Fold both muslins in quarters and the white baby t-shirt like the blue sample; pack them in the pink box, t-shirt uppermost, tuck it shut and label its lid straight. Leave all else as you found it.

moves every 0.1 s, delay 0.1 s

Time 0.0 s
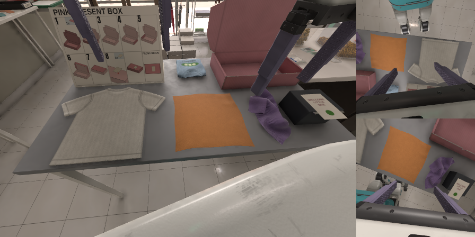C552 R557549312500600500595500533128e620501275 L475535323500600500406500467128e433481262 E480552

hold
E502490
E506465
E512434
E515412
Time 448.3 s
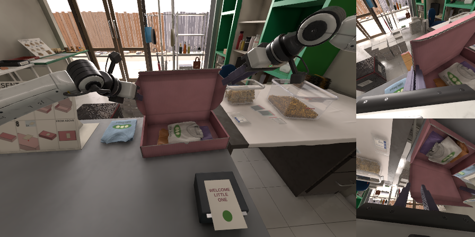C536 R550549378466569564410495457036e616515275 L457568383521561577596503471002e389539280 E494536

R508505505501495494500e498498502
R506504503500496495500
R504502502500497497500
R503503501500499498500
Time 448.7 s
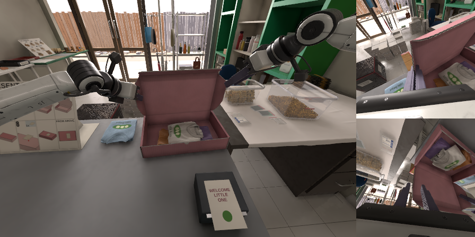C536 R553551380466571562413502450036e616515276 L457568383521561577596503471002e389539280 E494536

hold
hold
hold
R498502503500500500493
R497504506501500500500
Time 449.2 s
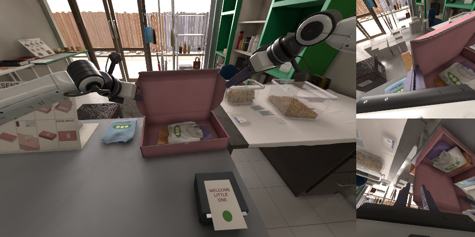C536 R553551380467571562413503451036e615515276 L457568383521561577596503471002e389539280 E494536

R495509510
R493514513
R492515515501501501500
R492515515502502501486
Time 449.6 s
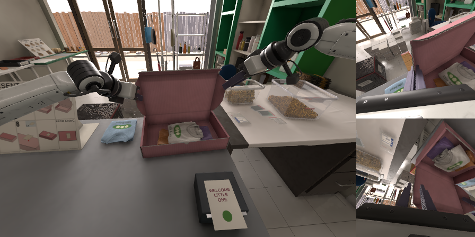C536 R551556385467571562413503451029e612516280 L457568383521561577596503471002e389539280 E494536

R492515514501502500500
R492515514500502500500
R492516514500503500500e488499510
R492515513500503500500
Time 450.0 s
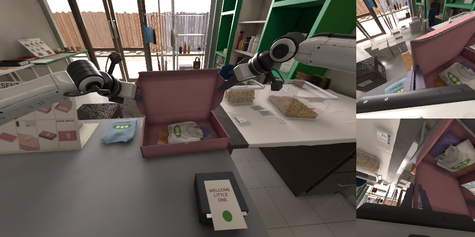C536 R547562391469570564411503454016e608517285 L457568383521561577596503471002e389539280 E494536

R494511510
R497507506500501500500
R499502503501501500500
hold
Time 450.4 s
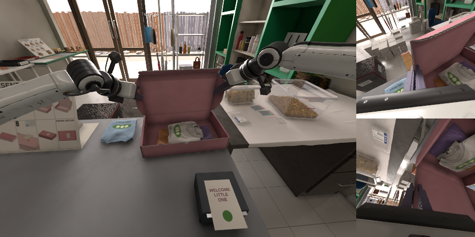C536 R545566395471570565410503456016e605517288 L457567383521561577596503471002e389539280 E494536

hold
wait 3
R500500499500500500496
hold
hold
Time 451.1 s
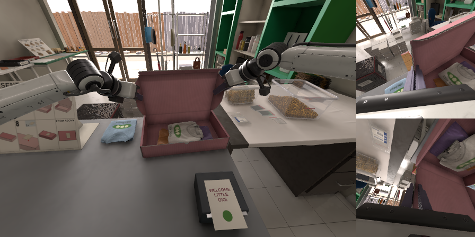C536 R545566395471570565410503456016e605517287 L457567383521561577596503471002e389539280 E494536

hold
R500500501500500500497
hold
R499501500500500500497
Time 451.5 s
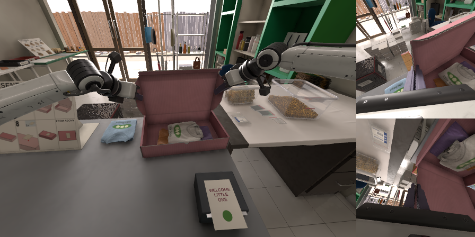C536 R545566395471570565410503456007e605517288 L457567383521561577596503471002e389539280 E494536

hold
hold
hold
R500501500500500500497
hold
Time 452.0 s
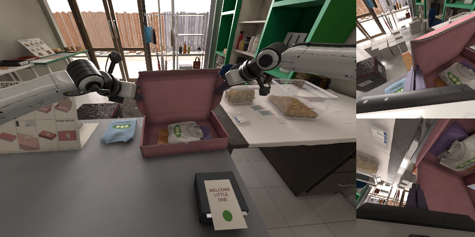C536 R545566395471570565410503456002e605517287 L457567383521560577596503471002e389539280 E494536

hold
R499501500500500500505
R499501500500501500500 L500500501500499499500
R499501499500502500500 L500500501500497499500
R499500498500503500500 L500500500500496499500
R499500498500504500500 L500500499500496499500
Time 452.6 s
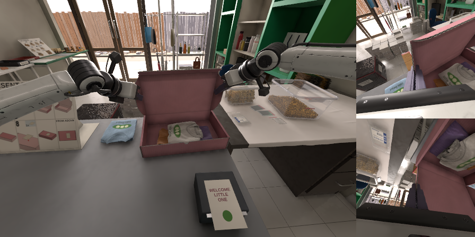C536 R545566395472569566409503459002e605516287 L457567383519560578597503474002e390539280 E494536

R499500497500505500500 L500500499500495498500
R498501496499506500500 L500500499500493498500
R498501496500507500500 L500500499500491498500
R498501495500508500500 L500500499500491498500
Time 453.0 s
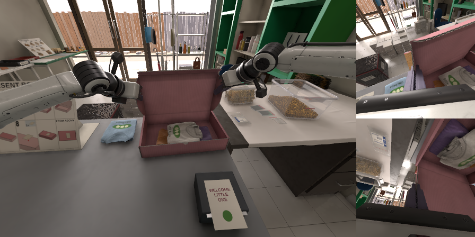C536 R544566393477569568406502467002e604514287 L457568382512560579599502483002e392539282 E494536

R498501494499508500500e494490500 L500500499500491498500
R498501494499508500500e494490500 L500500498500490499500
R498501494500508501500e494492501 L499500498501490499500
R498500494501509501500 L499500498501492498500
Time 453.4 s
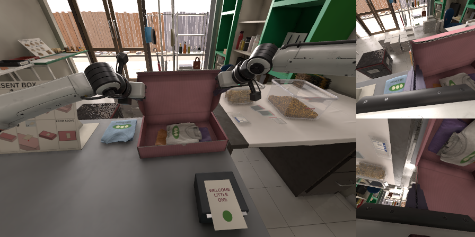C536 R543567391486569571402501479002e602510287 L457568382501560580600501498002e396539285 E494536

R497500493501509501500 L499500498502492498500
R497501493502509501500 L499501497503492499500
R498501493503509501500 L499501497503492499500
R498501493502510501500 L499501497503493498500
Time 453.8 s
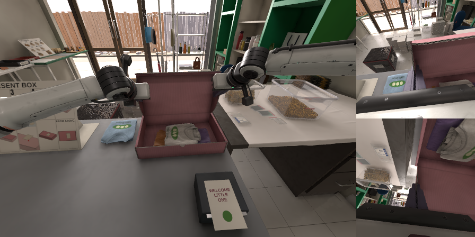C536 R542567388494566575400500492002e599508287 L457568381492557582599499510002e399539287 E494536

R498501492502510501500 L499501496503493498500
R498501492502510501500 L499501496503492499500
R499501492503509501500 L499501495504492499500
R500502491505506501500e501504501 L499502494506495499500
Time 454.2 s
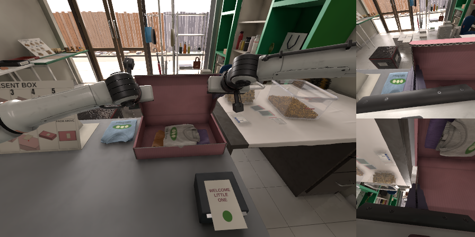C536 R541567384504563577400498507002e596507289 L457568379484554583598497521002e402540288 E494536

R502503490507503501500e509512500 L499503493508498500500
R502504491509501500500e510513500 L499504491510499500500
R502505491509501500500e508510500 L499504491510499501500
R503505491509501500500e506508500 L499505491510499501500
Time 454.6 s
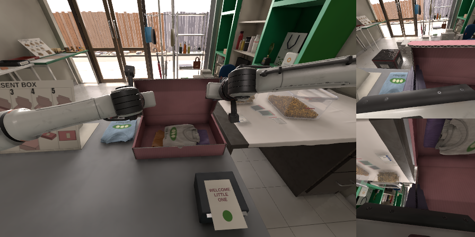C536 R540568380506553584401495510002e600511289 L457569375482543588597494523002e399544287 E494536

R502505492508501500500 L500504492509499500500e497503498
R502505493507501500500 L501504493508499500500e499486500
R502505494506500500500 L500503494507499500500e501474501
R502504496504500500500 L500503495506499500500e505472502
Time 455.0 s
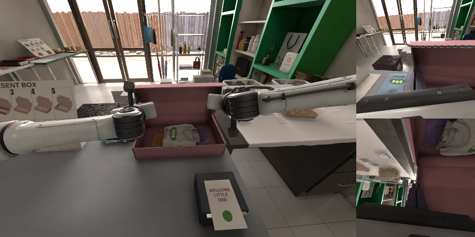C536 R541570377506542590401494509002e602515289 L457571372481532593597491523002e399539287 E494536

R501503497503501501500 L499502497504499500500e506478502
R501502498502501501500 L499502498503500500500e505485501
R501502499501501500500 L498501499e502491500
L498500499501499500500e503497501
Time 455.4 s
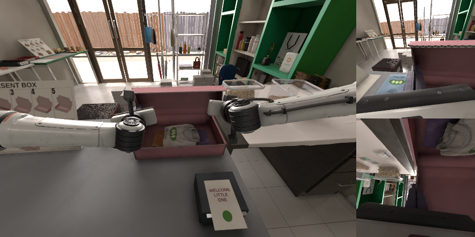C536 R541571375505538593401492509002e602516289 L457572371481527595597491522002e401532287 E494536

L498500500
hold
hold
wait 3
R502502499501501500500 L499501499502499500500e503496501
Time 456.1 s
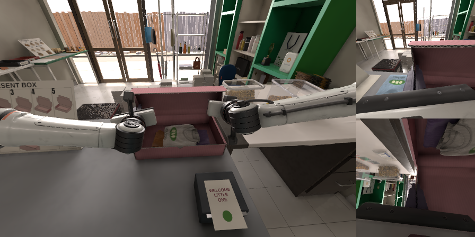C536 R541571375506537593401492509002e602516290 L457572371481526595597491522002e401531287 E494536

R502503497502501500500e503510501 L500502498504499500500e509488504
R503505496504501500500e505515503 L502504496506498500500e520478505
R503506495506501500500e504516503 L500504494508497500500e529470507
R503506494507501500500 L499505493509497500500e533474507
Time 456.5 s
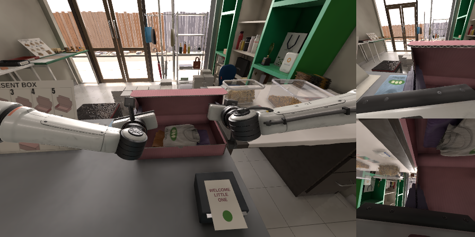C536 R541572374506530595401491509002e604522290 L457574369480519596597489522002e409522289 E494536

R503506493507501500500 L498505494509497500500e534482507
R503507494507501500500 L498506495509497500500e534490507
R502508494508501501500e499519505 L498506495509497500500e532496507
R502508494508502501500e499522505 L498506494509497500500e530502508
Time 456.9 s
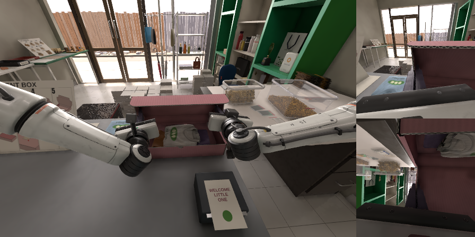C536 R541575371505518598401490507002e604528292 L457576366478507597596486522002e422516291 E494536

R503507494507502501500e499520504 L499505495509497500500e527506507
R503506496505501500500e500516502 L499505496507497499500e519507505
R502505498503501500500e501513501 L498503497505498499500
L498501499
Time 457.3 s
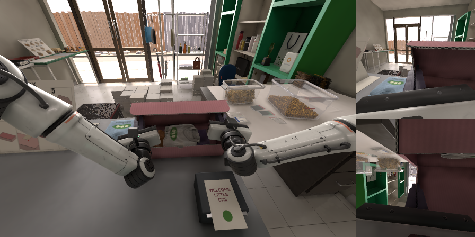C536 R541577369505509599401488506002e604536293 L458578364477498597596483522002e431518293 E494536

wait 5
R500500500500500500500
hold
hold
hold
R500500500500500500500
hold
hold
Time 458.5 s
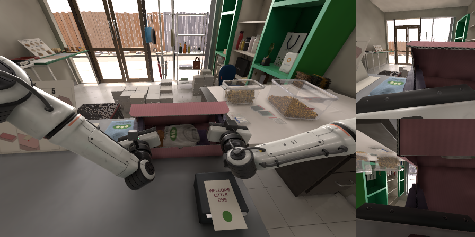C536 R541577368505508600401489506002e604536293 L457578364477497597596483522002e431518294 E494536

hold
R500500500500500500536
hold
hold
L500501500
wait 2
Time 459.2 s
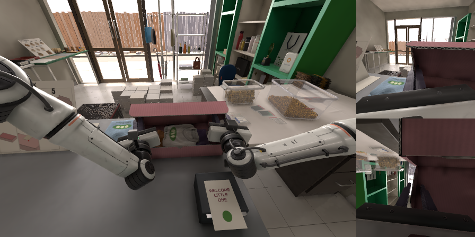C536 R541577368505508600401489506038e604536293 L457578364476497597596482523002e431519294 E494536

hold
hold
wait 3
R503502500499501500500
R505503499
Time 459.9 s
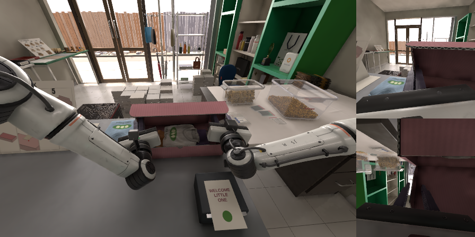C536 R542577368505508600401489506038e604536293 L457579364476497597596483523002e431519294 E494536

R507502497499501501500
R506501495499501500496
R505500492
R503500488499500499500e506506495
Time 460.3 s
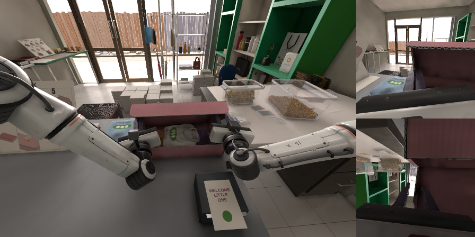C536 R544578366507509599401489508038e606537292 L457579364476497597596483523002e431519294 E494536

R503500483499501498500e507510495
R503501478499502497500
R502501473499502496500
R502503469499501496500
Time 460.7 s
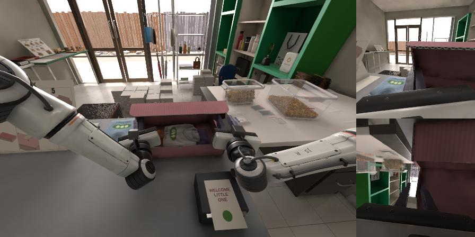C536 R545578356509511599401493510034e608539291 L457578364476497597596483523002e431519293 E494536

R502503470499501496500e500509502
R503502475498503496500e501513501
R506501485496504500497
R512500494494506504500
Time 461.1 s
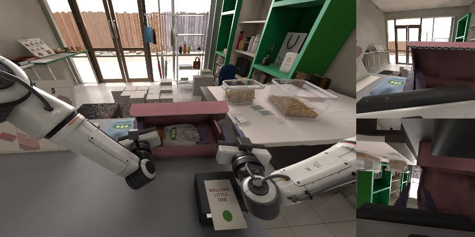C536 R547579346513515598401497513034e608543290 L457578364476497597596483523002e431518293 E494536

R521496500492508508500
R527494503491509510527
R526493503491509510500
R520492501491509511500
